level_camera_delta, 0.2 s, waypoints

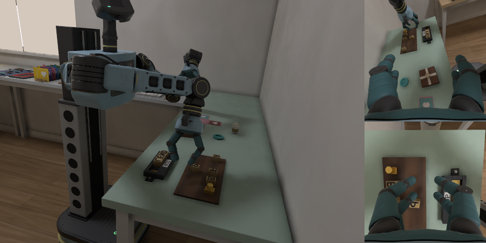R 32 354 630, -11 92 -37, -97 -1 25, 34, tips 19 -25 131, 19 25 131, -19 25 131, -19 -26 131. L 39 220 1038, -13 56 -82, -91 26 33, 112, tips 19 66 131, 19 -66 131, -19 -66 131, -19 66 131. Camera 428, 3 35 94, 100 -8 0

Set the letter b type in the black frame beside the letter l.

R558502471499500499501t500501500i500500500m500501500r500499500 L500500500500500500500
